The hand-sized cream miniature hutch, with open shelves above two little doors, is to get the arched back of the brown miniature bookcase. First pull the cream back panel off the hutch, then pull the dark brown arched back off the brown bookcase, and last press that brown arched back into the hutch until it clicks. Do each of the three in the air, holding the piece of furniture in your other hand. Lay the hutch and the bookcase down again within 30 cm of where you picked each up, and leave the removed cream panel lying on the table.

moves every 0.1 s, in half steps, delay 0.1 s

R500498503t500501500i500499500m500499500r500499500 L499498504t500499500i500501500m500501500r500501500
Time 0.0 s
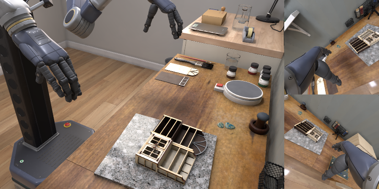C532 R451571371500600500589500454096t515488623i521606624m504606625r487607622l472604602e369571382 L518562453500600500411500546096t515512623i521394624m504394625r487393622l472396602e441563474

R522512505t500509501i500491501m500491500r500491500l500493504 L500506503498494506500t500491501i500509501m500509500r500509500l500507504
R561532507t500505501i500497501m500498500r500494500l500495503 L502516504495484519500t500489501i500513501m500512500r500512500l500509505
R585544509t500521504i500489503m500492501r500492500l500493503 L506522505493480525500t500485501i500514501m500512500r500512500l501509504
R589546510t500505500i500495500m500495500 L508524506494478526500t500487500i500512500m500512500r500512500l501510504
R589546510i500497500m500496500r500496500l500498501 L505524507494478526500t500487500i500511500m500512500r500512500l500508503
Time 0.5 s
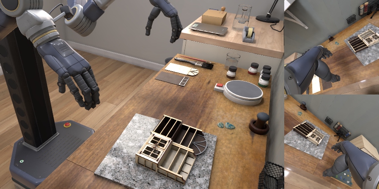C532 R465579372499600501589501454082t515501626i521597627m504599626r488598622l472597606e376572382 L518566453486599496407488536075t515498624i521409626m504407625r488406622l472405607e443561474

R587546510t500495498i500502498m500497499e555500508 L502522507492478527500t500487500i500511500m500512500r500512500l500513502
R587546510t500503500i500499500m500497500e557498509 L502522504492478527500t500488500i500512500m500512500r500512500l500513500
R588546509t500519501i500490501m500493500e561498513 L503524505494478526500t500490500i500512500m500512500r500512500l500510499
R586546507498502499500t500499500i500499500m500499500e562496516 L505524507494478526500t500491500i500512500m500512500r500512500l500509499
R583546508m500502500 L504524508493478525500t500491500i500506500m500507500r500505500l500505500
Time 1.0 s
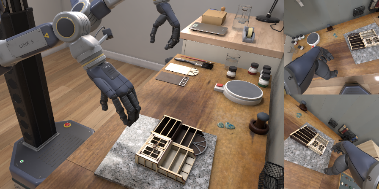C532 R489593374499600501589501454066t515510626i521590626m504592625r488596622l472596606e392572385 L519572454463591484408466517039t515480624i521428626m504426625r488425622l472423609e448557475

R577548510t500488499 L502524507493478525500t500498500i500504500m500505500r500505500l500506500
R567548510 L501524506494478526500t500497500m500503500r500503500l500504500
R555548505 L502524507494478526500t500498499i500503499m500501499
R545550505 L502524507493478525500t501490498i500506499m500503499r500502500
R537552504 L502524507492478527500t500497500i500502500m500501500
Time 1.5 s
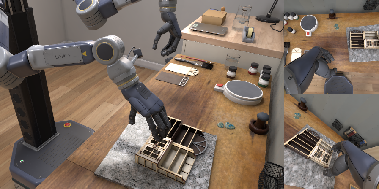C532 R507605375499600500588501453081t515499625i521594626m504595625r488596622l472596606e407571391 L519579454448580470416446502026t515474624i521433625m504433625r488432622l472430609e453554476

R535552505 L502526507493478528500t500493499i500503499m500502500
R525536504 L501518506495484519500t499504501i500497500m500500501
L500506503
R499500502 L498500503500498500500
hold
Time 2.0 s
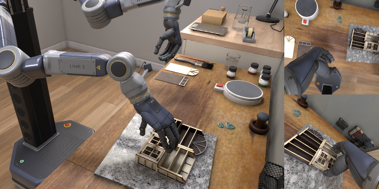C532 R515616376499600500588501453081t515499625i521594626m504595625r488596622l472596606e414573396 L520584454439567457428430493021t515471624i521435625m504434625r488433622l472431609e457554478

hold
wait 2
R498496503 L499498504
L499498504
R498496503
hold
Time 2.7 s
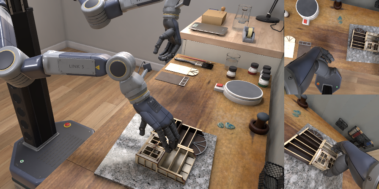C532 R515616376500600500588500453081t515499625i521594626m504595625r488596622l472596606e413573396 L520584455440567457428431493024t515473624i521434625m504434626r488433622l472431609e457554478

hold
R499508502
R499518502
R499522502e502502504
R499522504e503500502
R499522502
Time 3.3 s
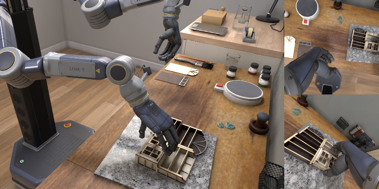C532 R515619376500600500588500453081t515499625i521594626m504595625r488596622l472596606e413574397 L520584455440567457428431493024t515473624i521434625m504434626r488433622l472431609e457554478

R498524503
R498524503
R499522502
R499512502
hold
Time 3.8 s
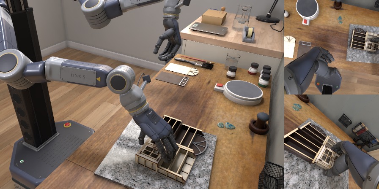C532 R515626376500600500588500453081t515499625i521594626m504595625r488596622l472596606e413576398 L520584455440567457428431493024t515473624i521434625m504434626r488433622l472431609e457554478

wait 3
Rt500503500i500497500m500496500r500496500l500497501
Rt500504500i500496500m500495500r500495500l501496502
Ri500496500r500495500
Rt500504500i500496500m500495500r500495500l500493502
Rt500504500i500496500m500495500r500495500l500492501
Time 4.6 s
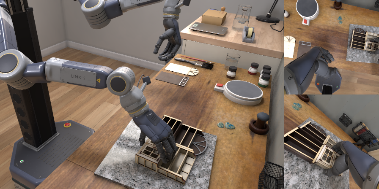C532 R515627376500600500588500453073t515502625i521591626m504591625r488591622l473593608e413576398 L520584455440567457428431493024t515473624i521434625m504434626r488433622l472431609e457554478

Ri500496500m500495500r500495500l500493501
Rt500503500i500496500m500495500r500495500l500495500
Rt500499500i500496500m500495500r500495500l500499500
Ri500496500m500501500r500499500l500501500
Rt500509500i500498500m500499499l500499500
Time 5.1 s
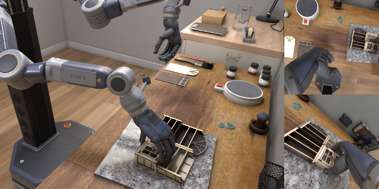C532 R515627376500600500588500453066t516504625i521585626m504585626r488584622l472584609e413576398 L520584455440567457428431493024t515473624i521434625m504434626r488433622l472431609e457554478

Rt501527498i500491499m500495499r500498500l500499500
Rt502541493i500482498m500489498r500495500l500498500
R499496502t502542491i499478497m500488498r500494499l500497500
R499488502t502541490i499475496m500484497r500493499l500496501
R499472502l500495501
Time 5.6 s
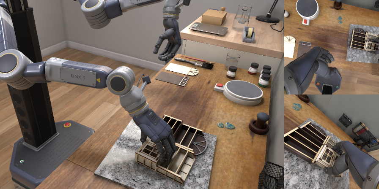C532 R515626376500600500588500453060t516510624i521585625m504585625r487585622l472584609e413576398 L520584455440567457428431493024t515473624i521434625m504434626r488433622l472431609e457554478

R498450503t500540490
R496438505r501493500l501498500
R494442508500492497500
R487456513501484496500
R481472518501474496500t498540490l501497500
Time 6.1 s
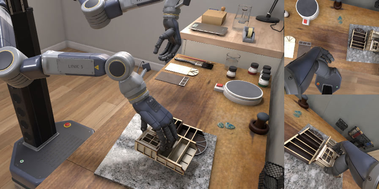C532 R515616377500600500589500454060t518510624i520585625m503584625r487584622l472583609e412573395 L520584455440567457428431493024t515473624i521434625m504434626r488433622l472431609e457554478

R474486523501468496500e467510487
R470494525502464494500e464514487
R470494525502464494500 L498502503499498502500
R472492526502464494500t497540490m501485497l501496500 L496512499497490510500
R472492526502464494500 L492522494495484522500
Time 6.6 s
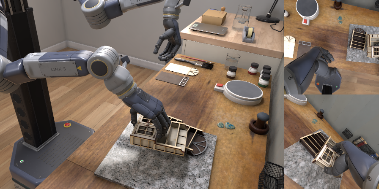C532 R508611382505600502598496481060t517510624i520585625m503584625r487584622l472583609e403577392 L520584455440567457428431492024t515473624i521434625m504434626r488433622l472431609e457554478

R472494526502464494500 L492528491494480526500
R472494526502464494500 L491528493493478525500
R472494526502464494500 L491528493493478525500e506500505
R472494526502462494500 L491528493493478525500e509498505
R472494526502462494500 L489528491494478526500
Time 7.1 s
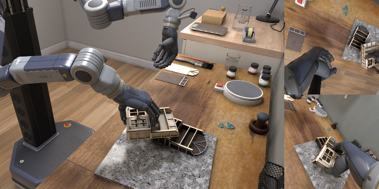C532 R500609389510599507598489519060t516509624i520584625m503584625r487584622l472583609e396581392 L517591451436549441449415485024t515473624i521434625m504434626r488433622l472431609e459554480

R473492524502464494500 L489530491494480526500
R472492526502464494500 L491528493494480523500
R472494526502464494500t497541491i501476497l501495501 L491528493494478523500
R470494525502464494500e497496498 L487526490494480523500
R471494523502464494500 L486526489495482522500
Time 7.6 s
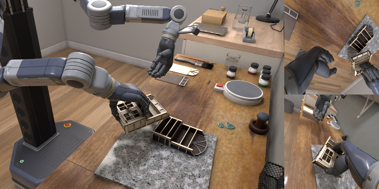C532 R493608396513598512584483551060t516509624i520584625m503584625r487584622l472583609e394582392 L515598447440530426474405483024t515473624i521434625m504434626r488433622l472431609e460556481

R473494524502464494500l501496500 L482522481495486516500
R473494527502464494500 L477516474497492510500
R472494526502464494500 L474512469499496504500
R474494523502466494500 L473508466
R483496515501480496500 L483504479
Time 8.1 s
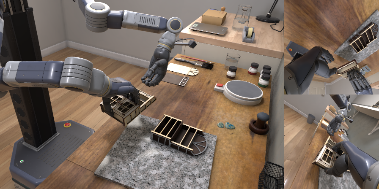C532 R486607402514597518563477575060t515509624i521584625m504584625r487584622l473583609e394582392 L511603441445519419489402484024t515473624i521434625m504434626r488433622l472431609e457558479

R495498506500494500500 L494500495
R500498503
Rt499542490l500494501
hold
hold
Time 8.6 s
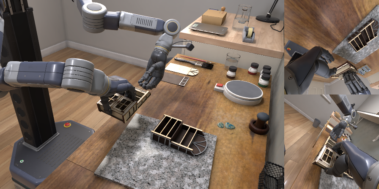C532 R483606404513597521552476582060t514509624i521584625m504584625r487584622l472583609e395582392 L508604437445519419489402484024t515473624i521434625m504434626r488433622l472431609e455558478

hold
L498498503
hold
L499498502
hold
Rt500542490l501495501
L494500495
L487502482502500501500
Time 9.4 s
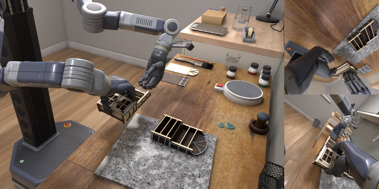C532 R483606404513597521552476582060t515509624i521584625m504584625r487584622l472583609e395581392 L508604437445519419489402484024t515473624i521434625m504434626r488433622l472431609e455558478

Rl500497500 L482502475
L482502475
L482504478
Ri499477496l500495501 L483504479e491494495
L485504480
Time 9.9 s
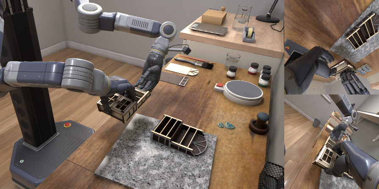C532 R483606404513597521552476582060t515509624i521584625m504584625r487584622l472584609e395581392 L503606430445520419490402483024t515473624i521434625m504434626r488433622l472431609e451558477

L482504481
L486504486
Rt501542491l501497500 L494500495
hold
hold
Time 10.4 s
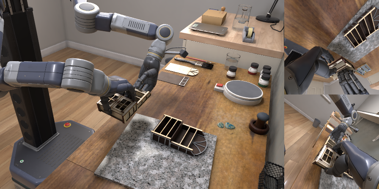C532 R483606404513597521552476582060t515509624i520584625m504584625r487584622l472583609e395581392 L501606426445520419490402483024t515473624i521434625m504434626r488433622l472431609e449558476

Lt500496500i500502500m500505499r500504500l500504500
Lt500495500i500503500r500505500l500505500
Rr501493499l500496501 Lt500495500i500503500m500505500r500505500l500505500
Lt500496500i500503500m500504500r500505500l500505500
Lt500496500i500503500m500504500r500505500l500505500
Lt500496500i500503500m500505500r500505500l500505500
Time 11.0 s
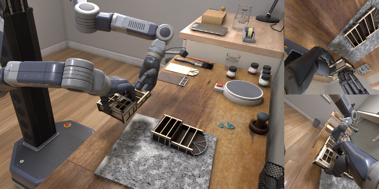C532 R483606404513597521552476582060t515509624i520584625m504584625r487584622l472583609e395581392 L501606426445520419490402483014t515468624i521437625m504440625r488439622l472436609e449558475

Lt500496500i500504500m500505500r500505500l500505500
Lt500496500i500504500m500505500r500505500l500505500
Lt500496500i500504500m500505500r500505500l500505500
Lt500501500i500504500m500500499r500501500l501504500
Rl501498500 Li500504500m500499499
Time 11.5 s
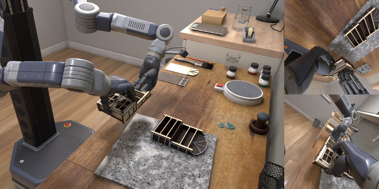C532 R483606404513597521552476582060t515509624i520584625m504584625r487583622l472583609e395581392 L501606426445520419490402483004t515464625i521443625m504446626r487446622l472444609e449558476

Lt500500499i500504500
Li500504500
Lt501493498i500501499m500501500r500502499l500501500
Lt501486496i500505498m500503499r500503499
Lt502479493i499508496m500505498
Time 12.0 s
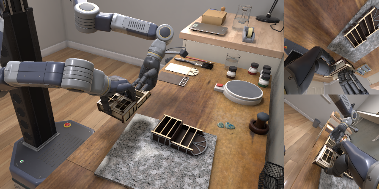C532 R483606404513597521552476582060t515509624i520584625m504584625r488583622l472583609e395581392 L501607426445520419490402483004t515464624i521446626m504445625r487446622l473447609e449558476

L500498503t502480493i499510496r501504498
L506496512m500505498l500501500
L513494523i499511496
L524490540
L534486553r500503499
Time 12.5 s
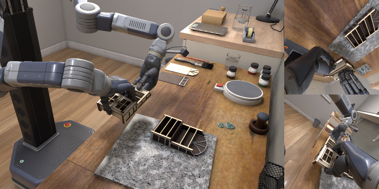C532 R483606404513597521552476582060t515509624i520584625m504584625r488584622l472583609e395581392 L502606428445520419490402483001t515461624i521446625m504446625r488446622l473448609e450558476

L538486561
L540486562
L540484562
L538484561e545490523
L538484561
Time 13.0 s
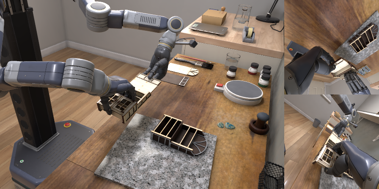C532 R483606404513597521552476582060t515509624i520584625m504584625r488584622l472583609e395581392 L513602443445520419490402483001t515462624i520446625m503446625r487446622l473448609e459558481

L538484561
L538484561
L536486557
L521490535
L506496512
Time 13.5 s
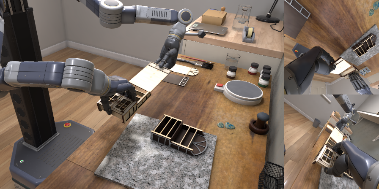C532 R483606404513597521552476582060t515509624i520584625m504584625r488584622l472583609e395582392 L523599458445520419490402483000t515461624i520446626m504446625r487447622l473449609e471556489

hold
hold
hold
Lt501482493i500512495
hold
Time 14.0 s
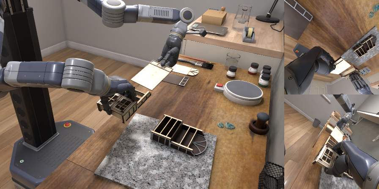C532 R483606404513597521552476582060t515509624i520584625m504584625r488584622l472583609e395582392 L524598461445520419490402483000t515461624i520446626m504446625r487447621l473449609e472556490

L497500500
hold
hold
Rt500542491m501486498l500497500
R500498500500502500500 L499500504
R509500492499516502500 L503510518505496497500
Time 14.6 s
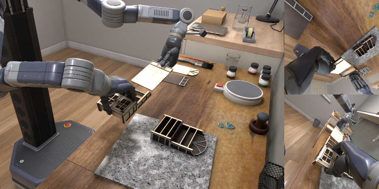C532 R483606404513597521553476582060t515509624i520584625m504584625r488584622l472583609e395582392 L524598461445520419490402483000t515461624i522446626m504446625r487447622l473449609e472556489

R521502481498530503500l500496501e494498498 L508526532512494492500
R524502476499536504500e495496496 L502546530517492488500
R526502474499536504500 L492560519522490485500
R524504476498536506500 L489564514525490484500
R524504476498538506500 L490560513524492486500
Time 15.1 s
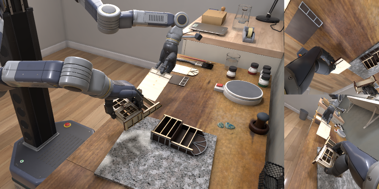C532 R489607399514598516572479566060t515509624i521584625m504584626r488584622l472583609e394582392 L525609466452535419483406470000t515461624i522446626m504446625r487447622l473449609e467561488

R524502476498536503500 L493552509521494486500e469524488
R524502476498536503500 L496542505520496488500t500482493m501505497
R524502476496536505500 L497536500519498489500
R526502477498536506500 L497532500517500491500
R527502476499538504500 L497522500517500491500
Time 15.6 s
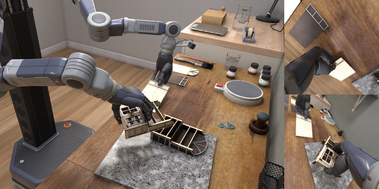C532 R497609390513599509593485533060t515509624i521584625m504584626r488584622l472583609e394582392 L524624468462557427473418449000t515461624i522445626m504446625r487446622l473449609e458569484

R527504476498538503500 L498514499519500489500t500483494i498513494
R524504476496536505500e515486497 L497508498519500489500
R524502476496536505500e519482495 L497506500517500491500
R526502474498536503500 L497504500512500494500
R527502476499536504500 Lt500485494m500508496r501506498l501502499
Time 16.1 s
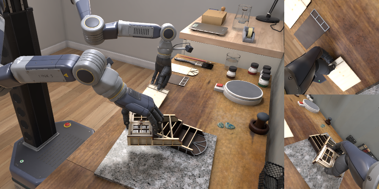C532 R504610382510599503599490498060t515509624i521584625m504584626r488584622l472583609e398579391 L524628468468571437467430437002t515460624i520443626m504444625r487445623l472447610e453572483

R527502476498536506500t499542491m501486497r500494499l501497500
R526504477496536505500
R525506479496534505500
R522510479498532503500 Li500517493
R515524484499524502500
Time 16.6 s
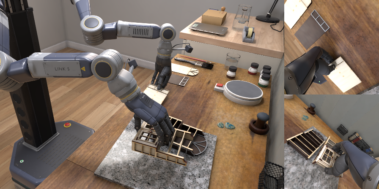C532 R512612375505600499594495465060t515509624i521584625m504584625r487584621l472583609e406575393 L524628468468572438466430437002t515461623i520443626m503445625r487445623l472447609e452572483

R509536492499514502500
R504548498499508502500
R502550501
R499542502
R498528503e502504504
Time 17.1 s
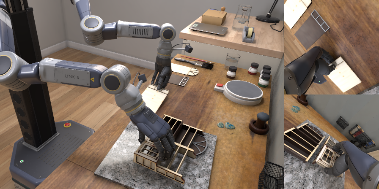C532 R514623373504600498590496456060t515509624i521584625m504584625r487584621l472583609e410577397 L524628468468572438466430437002t515461623i521443626m503445625r487445623l472447609e452572483

R498514503
hold
Lt499485495i499516493r501506497
hold
Rt500532495i500482498m501489498r500495499l500497500 Lt499489496i500512495m501506497r501505498
Rt500511500i500494500m500496500r500498500l500499500 Lt500496499i500504499m500502499r500501500l501500500
Rt500499500i500501500m500501500r500501500l500501500 Lt500501500i500499500m500499500r500499500l500499500
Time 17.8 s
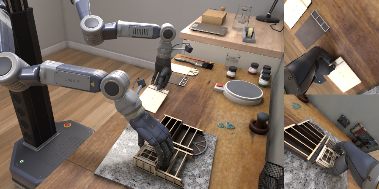C532 R514627373504600498590495456061t515508624i521584625m504584625r487584621l472583609e410578397 L524628468468572438466430437002t515461623i521443626m503445625r487445623l472447609e452572483

Rt500498500i500502500m500502500r500502500l500503500 Lt500502500i500498500m500498500r500498500l500498500
Rt500498500i500503500m500504500r500504500l501501500 Lt500503500i500497500m500497500r500497499l500496500
Rt500497500i500504500m500504500r500505500l500504500 Lt500504500i500496500m500496500r500496500l500495500
Rt500490500i500511500m500510500r500510500l500509498 Lt500514500i500488499m500487499r500486500l499484500
Rt500492500i500508500m500507500r500508500 Lt500514500r501491499l500487500
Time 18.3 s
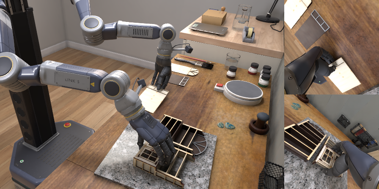C532 R514627373504600498590495456070t515504624i521589626m504589626r487589621l473588609e410578397 L524628468468572439466431436011t515466624i521438626m503440626r487440623l472443609e452572483

Rt500496500i500504500l500505499 Lt500509501r501492499
Rl500501500 Li500498500m501497500r500496499l501494500
R499494502l500501500 L499498504
R499476502l500501499 L503498510505500497500
R498456503 L508498516509500495500
